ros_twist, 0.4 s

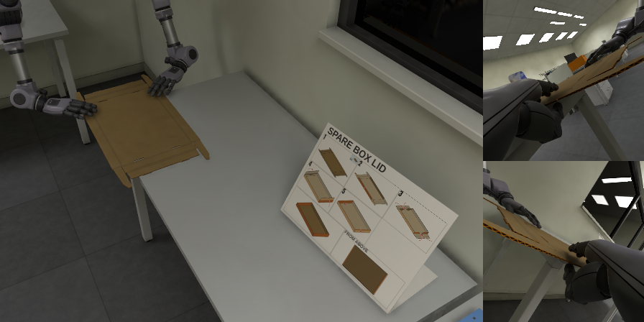R 68 -163 708, 27 51 -82, 54 63 56, 45, tips 24 76 100, 29 133 108, 5 140 114, -19 134 108, -43 116 93. L 68 166 706, 27 -51 -82, -53 63 -57, 45, tips 24 -76 100, 29 -133 108, 5 -139 114, -19 -133 108, -43 -115 93. Camera 1669 -353 1786, -66 37 -66, 49 87 0

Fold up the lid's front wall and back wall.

right_twist: {linear: {x: -0.001, y: -0.009, z: 0.017}, angular: {x: -0.29, y: 0.12, z: 0.44}}
right_gripper: {position: 0.045}
right_thumb: {thumb_x: 0.000, thumb_y: 0.000, thumb_z: 0.000}
right_index: {index_x: 0.000, index_y: 0.000, index_z: 0.000}
right_middle: {middle_x: 0.000, middle_y: 0.000, middle_z: 0.000}
right_ring: {ring_x: 0.000, ring_y: 0.000, ring_z: 0.000}
right_little: {little_x: 0.000, little_y: 0.000, little_z: 0.000}
left_twist: {linear: {x: -0.003, y: 0.010, z: 0.017}, angular: {x: 0.30, y: 0.13, z: -0.42}}
left_gripper: {position: 0.045}
left_thumb: {thumb_x: 0.000, thumb_y: 0.000, thumb_z: 0.000}
left_index: {index_x: 0.000, index_y: 0.000, index_z: 0.000}
left_middle: {middle_x: 0.000, middle_y: 0.000, middle_z: 0.000}
left_ring: {ring_x: 0.000, ring_y: 0.000, ring_z: 0.000}
left_little: {little_x: 0.000, little_y: 0.000, little_z: 0.000}
